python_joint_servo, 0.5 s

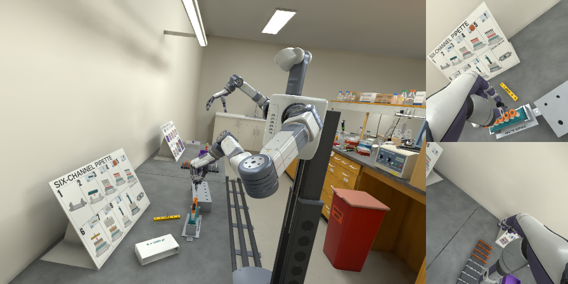R joints 82 103 -51 129 -86 81 -151, 376 -409 462, 0 0 -100, 100 0 0, 96, tips 15 -12 123, 21 106 124, 4 106 125, -13 107 122, -28 104 102. L joints 53 46 -77 131 25 -91 82, 445 131 183, 0 -1 -100, -100 -6 0, 1, tips 15 -36 124, 16 -59 125, 7 -44 64, -10 -42 57, -22 -41 52. Torso joints 804. Base. Camera 434 1026 565, -4 -98 -22, -99 2 12
right.servo_j([1.434, 1.793, -0.886, 2.249, -1.501, 1.406, -2.634])
right.gripper.move(0.096)
right.move_thumb(0.015, -0.012, 0.123)
right.move_index(0.021, 0.106, 0.124)
right.move_middle(0.004, 0.106, 0.125)
right.move_ring(-0.013, 0.107, 0.122)
right.move_little(-0.028, 0.104, 0.102)
left.servo_j([0.922, 0.796, -1.343, 2.292, 0.429, -1.588, 1.438])
left.gripper.move(0.001)
left.move_thumb(0.015, -0.036, 0.124)
left.move_index(0.016, -0.059, 0.125)
left.move_middle(0.007, -0.044, 0.064)
left.move_ring(-0.010, -0.042, 0.057)
left.move_little(-0.022, -0.041, 0.052)
torso.move(0.804)
base.move(0.000, 0.000, 0.000)

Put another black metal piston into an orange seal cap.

right.servo_j([1.433, 1.793, -0.888, 2.249, -1.503, 1.404, -2.635])
left.servo_j([0.854, 1.013, -1.330, 2.293, 0.415, -1.375, 1.382])
left.gripper.move(0.000)
left.move_thumb(0.015, -0.042, 0.122)
left.move_index(0.016, -0.053, 0.123)
left.move_little(-0.021, -0.041, 0.052)
